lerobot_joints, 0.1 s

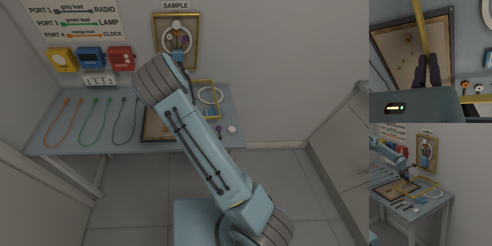R joints -45 50 -41 94 -121 -34 -12, 654 188 78, 38 1 -92, 2 -100 0, 8. Torso joints 489. Camera 15 181 671, 62 -3 -78, -5 -100 0
{"j1.pos": -45.2, "j2.pos": 50.3, "j3.pos": -40.7, "j4.pos": 94.4, "j5.pos": -120.9, "j6.pos": -34.0, "j7.pos": -12.1, "grip.pos": 11, "t1.pos": 489.4}

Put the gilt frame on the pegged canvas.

{"j1.pos": -52.7, "j2.pos": 51.7, "j3.pos": -43.9, "j4.pos": 93.9, "j5.pos": -122.1, "j6.pos": -35.3, "j7.pos": -4.0, "grip.pos": 0, "t1.pos": 489.4}
